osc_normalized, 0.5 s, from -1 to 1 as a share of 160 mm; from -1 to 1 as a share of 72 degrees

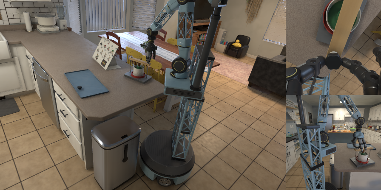R 346 -272 236, 0 -1 -100, -19 -98 1, 31, tips 0 -29 175, 30 94 176, 0 26 178, -30 95 176. Base. Camera 249 1515 923, 6 -85 -52, -99 -13 10

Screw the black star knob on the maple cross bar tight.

[-0.003, 0.004, -0.001, 0.006, -0.009, -0.617, 0.78, 0.000, 0.000, 0.000, 0.000, 0.000, 0.000, 0.000, -0.007, -0.008, 0.000, 0.000, 0.000, 0.000, 0.000, 0.000]
